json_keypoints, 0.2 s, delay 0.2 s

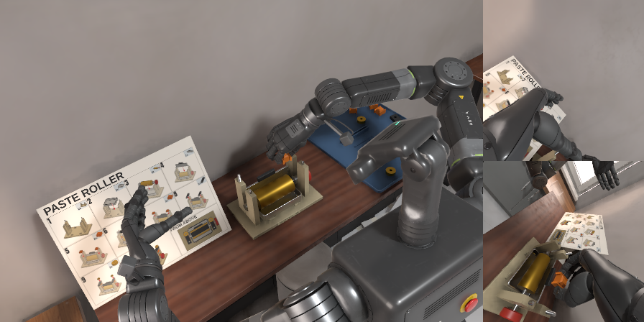R 466 -1 189, 40 -2 -92, 3 100 -1, 23, tips 16 28 124, 21 66 126, 4 66 125, -12 61 121, -28 63 110. L 355 366 360, 47 -88 6, -88 -47 -3, 96, tips 15 12 123, 21 -106 124, 4 -106 125, -13 -107 122, -28 -104 102. Base. Camera -253 456 1002, 66 -30 -69, -51 -85 -11
{"right": {"points": [417.4, 1.2, 298.6, 465.0, -22.3, 188.9, 466.3, 20.5, 188.6], "thumb": [15.8, 28.0, 124.5], "index": [20.6, 65.5, 125.7], "middle": [4.1, 66.2, 124.9], "ring": [-12.0, 60.5, 121.3], "little": [-27.8, 62.5, 109.6]}, "left": {"points": [298.7, 472.2, 352.2, 303.8, 339.1, 358.4, 406.1, 393.7, 361.5], "thumb": [15.0, 12.0, 123.1], "index": [21.1, -105.6, 124.2], "middle": [4.0, -106.2, 125.3], "ring": [-12.6, -106.9, 121.5], "little": [-28.2, -104.4, 102.2]}, "base": [0.0, 0.0, 0.000]}

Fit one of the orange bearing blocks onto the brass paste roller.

{"right": {"points": [425.1, 99.2, 282.6, 474.2, 86.4, 172.9, 473.6, 114.2, 173.0], "thumb": [15.8, 35.0, 123.5], "index": [20.7, 61.0, 124.5], "middle": [4.2, 64.5, 124.3], "little": [-27.9, 61.8, 109.6]}, "left": {"points": [298.8, 472.4, 352.5, 303.8, 339.4, 358.6, 406.1, 393.9, 361.9]}, "base": [-0.2, 0.0, 0.000]}
